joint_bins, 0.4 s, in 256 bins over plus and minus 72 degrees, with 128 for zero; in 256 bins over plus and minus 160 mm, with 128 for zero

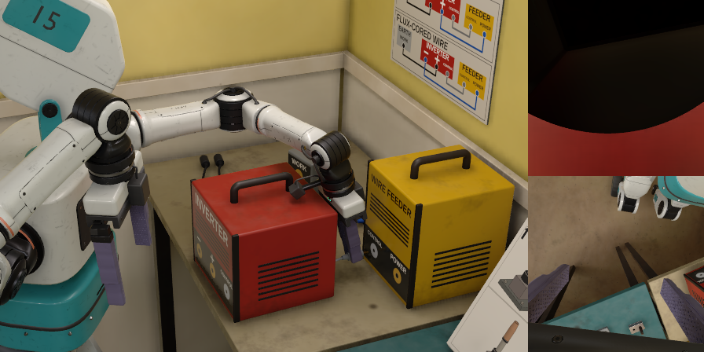R joints 158 58 -108 112 -40 108 -122, 285 -249 329, 4 10 -99, -2 99 10, 128. L joints 91 40 -88 83 -103 89 -106, 584 268 56, 20 13 -97, -52 85 0, 17. Torso joints 321. Base. Camera 678 -1289 1066, -16 87 -47, 98 18 0

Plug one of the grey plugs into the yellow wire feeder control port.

128 128 128 128 128 128 128 255 128 127 128 125 127 127 126 0 128 128 128 128
